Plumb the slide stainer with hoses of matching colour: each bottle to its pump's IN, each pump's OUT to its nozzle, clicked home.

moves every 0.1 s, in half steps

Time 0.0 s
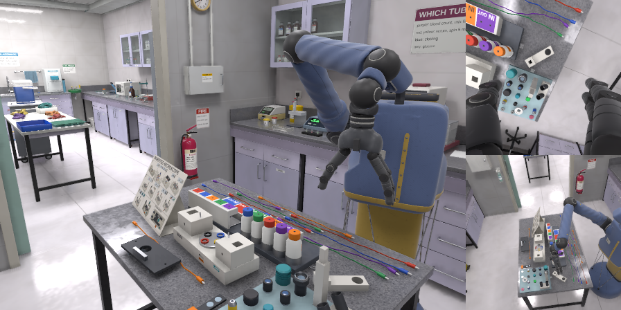C515 R584579458500600500584500446153t500408677i515590678m485590678e564479567

R504498501
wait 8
R502496501t500501500i500499500m500499500
R502492501t500509500i500491500m500491500
R504490501t500512500i500488500m500488500
Rt500511500i500489500m500489500
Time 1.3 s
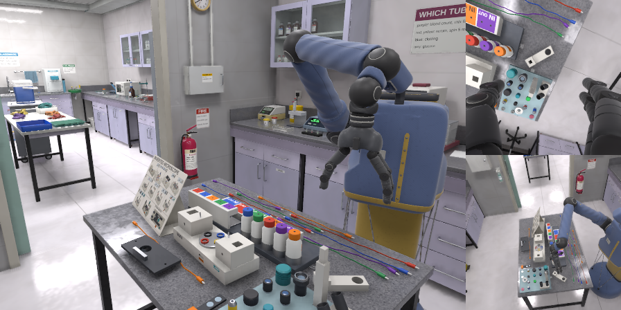C515 R584578458500600500584500445144t500416677i515582679m485582679e565479568

Rt500509499i500490499m500490499
Rt500507500i500489500m500489500
Rt500506500i500489500m500489500
Rt500506500i500489500m500489500
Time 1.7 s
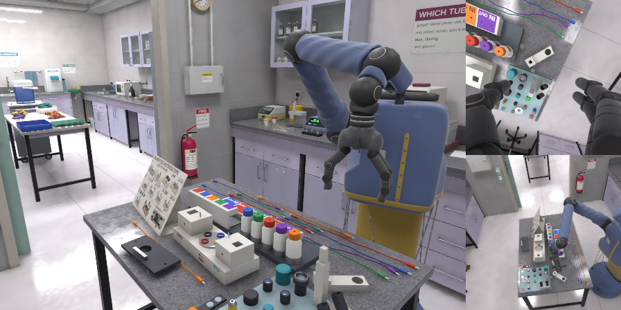C515 R584578458500600500584500445121t500426677i515569678m485569678e565479568

Rt500507500i500489500m500489500
R504496501t500507500i500489500m500489500
R506494500t500508500i500489500m500489500
Rt500508500i500489500m500489500
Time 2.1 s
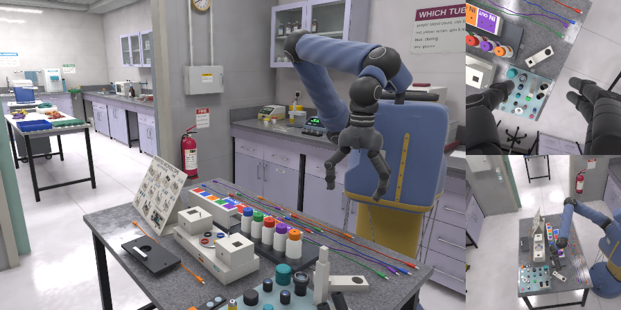C515 R584578458500600500584500446100t500434677i515556678m485556678e565479567

Rt500509499i500488497m500488497
Rt500509500i500488492m500488492
Rt500509500i500488487m500488487
Rt500509500i500488485m500488485
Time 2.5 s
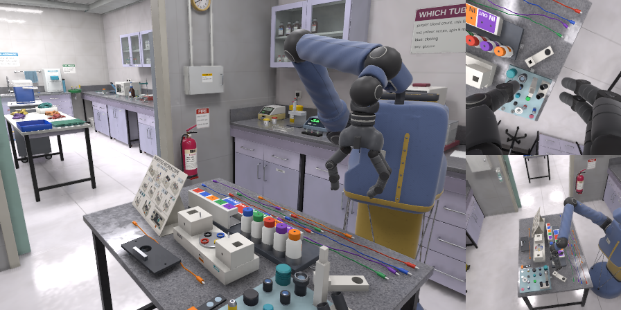C515 R584578458500600500584500446074t500445677i515541671m485541671e565479567

Rt500511494i500489489m500489489
Rt500512490i500490494m500490494
Rt500512485i500491498m500491498
Rt500512486i500494499m500494499
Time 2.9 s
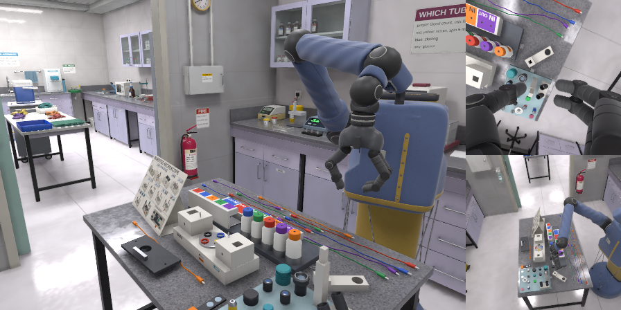C515 R584578458500600500584500446047t500459667i515528660m485528660e565479567

R504494501t500510491i500495500m500495500
R504490501t500508496i500496500m500496500e499496496
R504482501t500506499e499486496
R504474501t500505500e498480495
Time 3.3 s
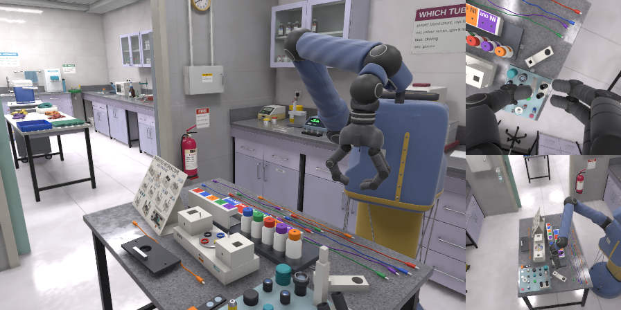C515 R584576458500600500584500446030t500470658i515523660m485523660e565477568

R504468501t500507500i500499500m500499500e498476495
R502462501t500504499i500498499m500498499e499470496
R502456501t500501500i500499500m500499500e502464494
R504450501t500501499i500497499m500497499e502460494
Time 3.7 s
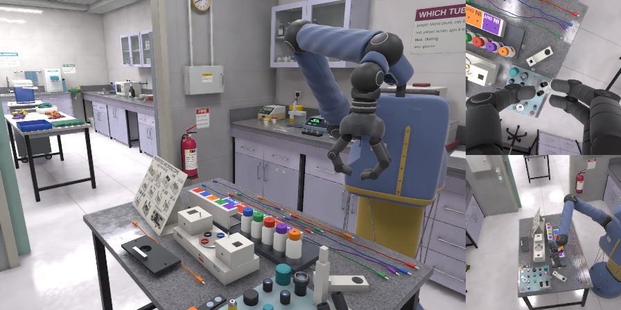C515 R584568458500600500584500445023t500476658i515521660m485521660e565469568

R504446501t500506498i500494498m500494498e501458496
R504450501t500500501i500500501m500500501e501460496
R504454501t500500501i500502501m500502501e502462494
R504456499e500464494
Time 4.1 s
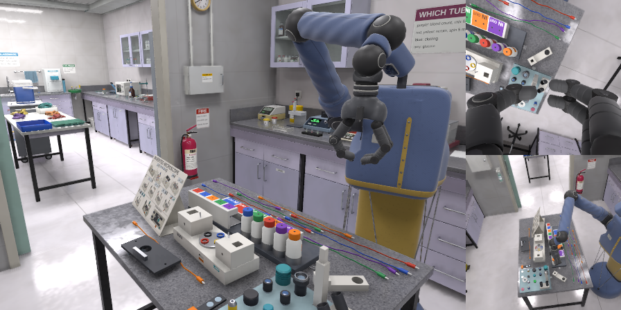C515 R584558458500600500584500445020t500477658i515519660m485519660e566459568

R504456499e498464493
R504456501e498464493
R504456501e499462496
R504458501e499462496
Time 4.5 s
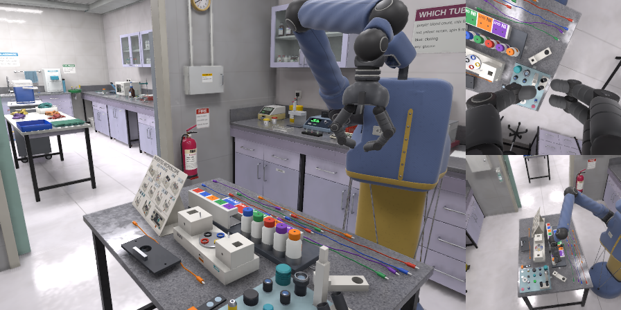C515 R584549458500600500584500446022t500477658i515521660m485521660e566450568

R504456501e500462494
R502456501e498464493
R504454501e500464494
R504456501e500464494
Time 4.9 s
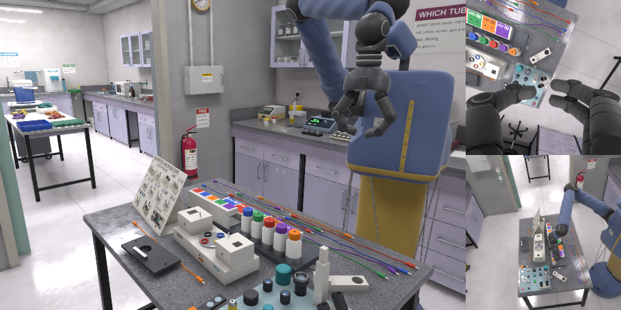C515 R584539458500600500584500445022t500477658i515521660m485521660e566441568

R504458501e500464494
R504458501e498464493
R504456501e500462494
R504456501e500462494
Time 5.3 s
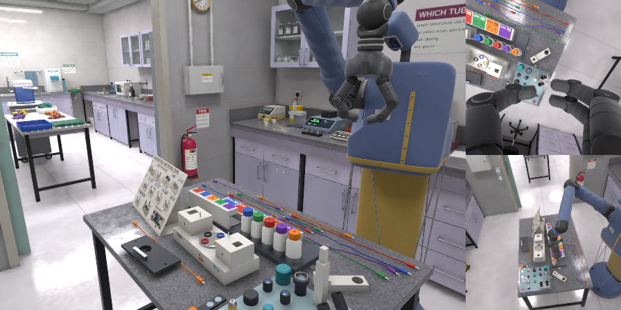C515 R584530458500600500584500446022t500477658i515521660m485521660e566432568

R504458501e498464493
R504454499e500464494
R504456499e500464494
R504456501e500464494
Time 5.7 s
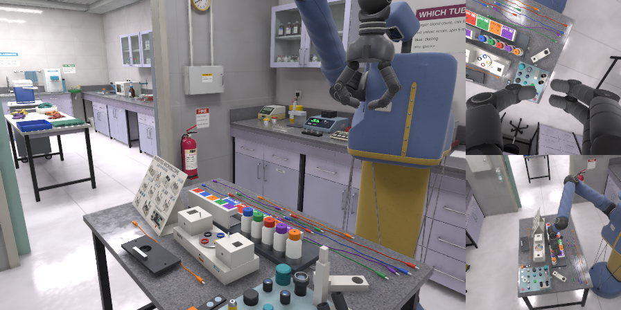C515 R584521458500600500584500446022t500477658i515521660m485521660e566423568

R504456501e499464496
R504458501e498466493
R504458501e498464493
R504454501e500462494
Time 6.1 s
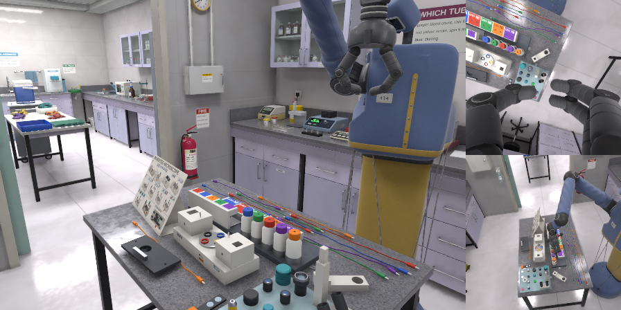C515 R584513458500600500584500446022t500477658i515521660m485521660e566414568

R504454501e502462494
R504456501e500464494
R504460501e498464493
R504456501e500462494
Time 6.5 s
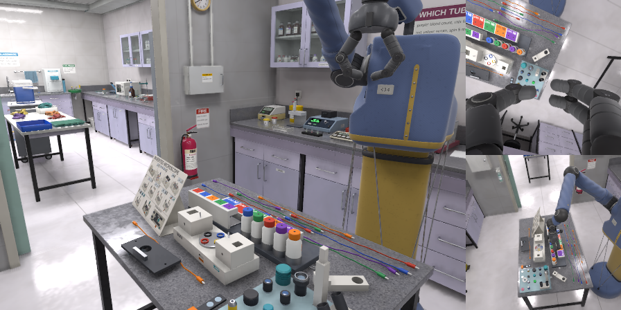C515 R584503458500600500584500446022t500477658i515521660m485521660e566405568

R504456501e500464494
R504456501e500466494
R504460501e500466494
R504458499e500466494
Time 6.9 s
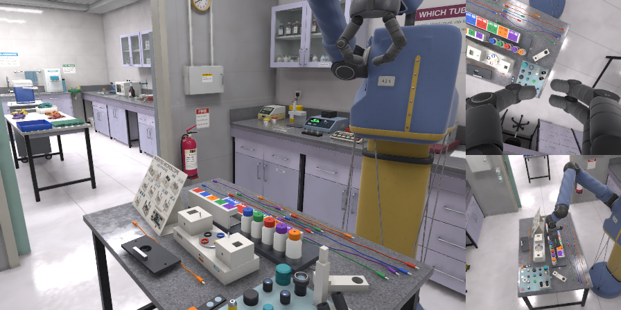C515 R584495458500600500584500445022t500477658i515521660m485521660e566396568

R506460500e498466493
R506466502e496468492
R504472501e494472492
R504480501e496484492
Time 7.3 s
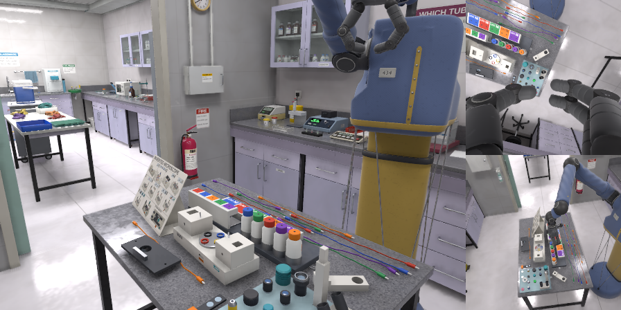C515 R584488458500600500584500446022t500477658i515521660m485521660e565388568

R504488501e498494493
R504494501
hold
hold
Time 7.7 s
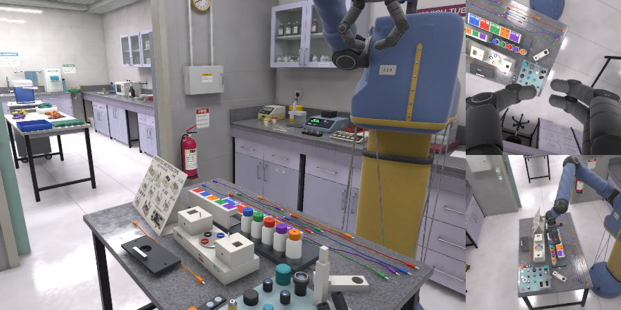C515 R584487458500600500584500446022t500477658i515521660m485521660e565387568

B499499497
B495495486
B489488469
B484483455
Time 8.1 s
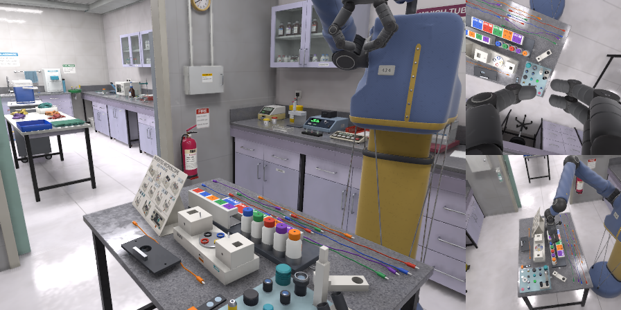C515 R577487465500600501581501442022t500477658i515521660m485521660e562387578

B482482451
B485484458
B491490474
hold
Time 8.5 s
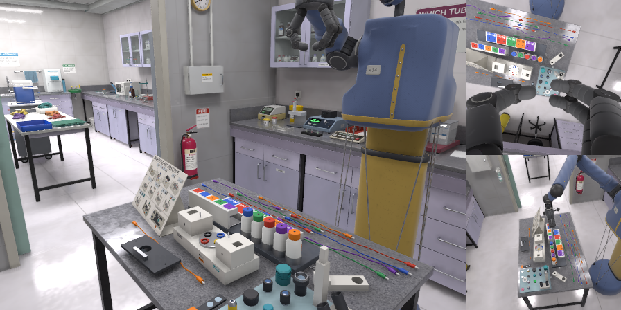C515 R555485494501600499574499432022t500477658i515521660m485521660e555387602

hold
hold
hold
hold
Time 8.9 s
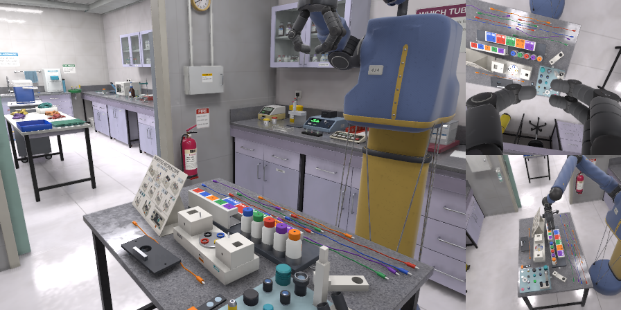C515 R557487488500600501574500432022t500477658i515521660m485521660e556387601

hold
hold
hold
hold
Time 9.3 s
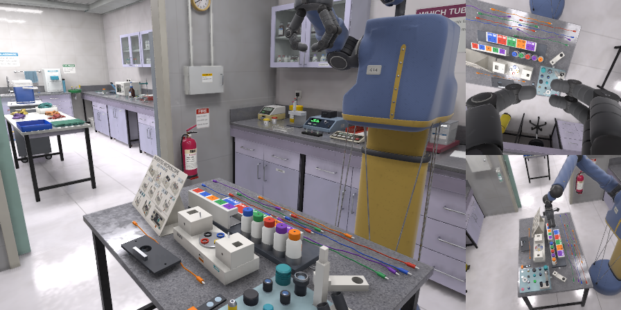C515 R556486492500600499574499432022t500477658i515521660m485521660e555387602

hold
R504496501 E508503
E530511
E555520
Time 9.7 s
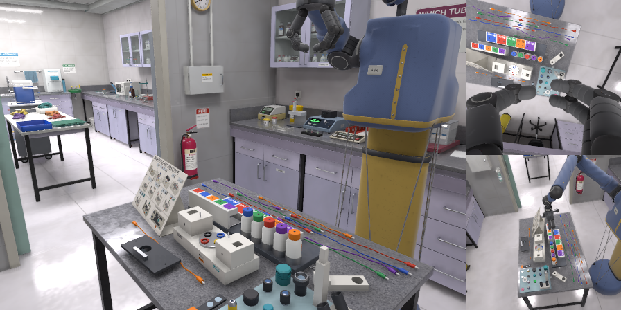C515 R556486490500600500574500432022t500477658i515521660m485521660e555387602

E568525
R504498499 E560522
hold
hold
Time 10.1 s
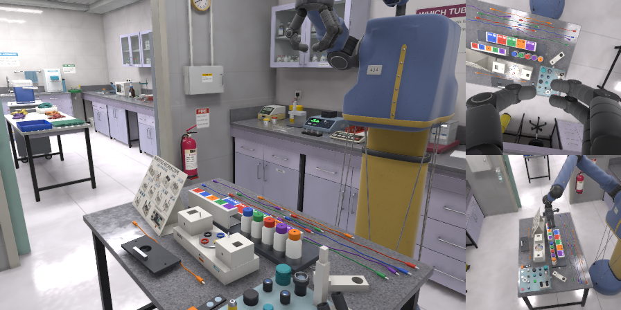C515 R556486491500600500574500432022t500477658i515521660m485521660e555387602

hold
hold
hold
hold
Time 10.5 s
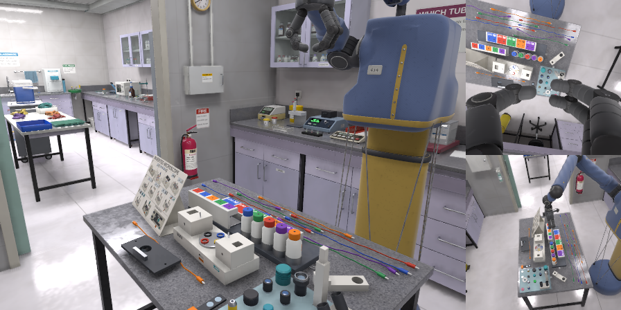C515 R556486491500600500574500432022t500477658i515521660m485521660e555387602

hold
R504498500
R503500504
R497500510500502500500
